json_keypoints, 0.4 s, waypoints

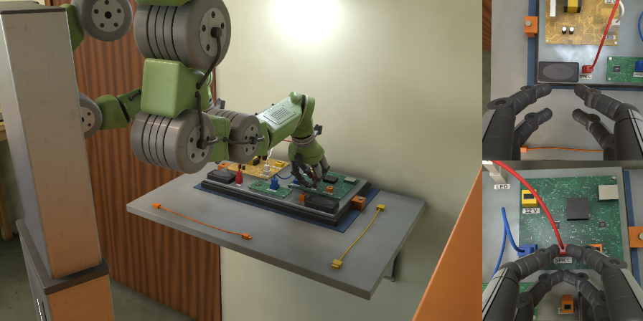R 569 24 73, 38 16 -91, 39 -92 0, 4, tips 18 -9 146, 18 11 145, -18 5 145, -18 -4 145. L 366 215 132, 26 12 -96, 39 -92 0, 27, tips 18 22 146, 18 -22 147, -18 -21 146, -18 21 146. Base. Camera -249 -852 618, 51 77 -38, 83 -55 0
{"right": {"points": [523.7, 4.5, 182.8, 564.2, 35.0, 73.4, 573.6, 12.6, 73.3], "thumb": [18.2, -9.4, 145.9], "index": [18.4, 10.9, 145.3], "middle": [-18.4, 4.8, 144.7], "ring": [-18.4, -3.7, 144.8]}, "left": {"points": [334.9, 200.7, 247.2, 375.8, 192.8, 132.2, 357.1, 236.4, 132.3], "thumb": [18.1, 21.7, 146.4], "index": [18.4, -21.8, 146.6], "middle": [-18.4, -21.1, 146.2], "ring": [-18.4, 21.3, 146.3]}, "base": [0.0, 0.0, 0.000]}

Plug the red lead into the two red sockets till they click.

{"right": {"points": [523.1, 6.6, 179.3, 564.2, 34.9, 69.7, 571.9, 16.5, 69.7], "thumb": [19.1, 30.7, 115.9], "index": [18.4, -43.0, 89.4], "middle": [-18.4, -44.2, 93.7], "ring": [-18.4, 44.2, 92.9]}, "left": {"points": [335.2, 201.0, 247.0, 376.1, 193.0, 132.0, 357.3, 236.8, 132.1], "index": [18.4, -21.7, 146.6], "middle": [-18.4, -21.2, 146.1], "ring": [-18.4, 21.6, 146.4]}, "base": [0.0, -0.2, 0.000]}
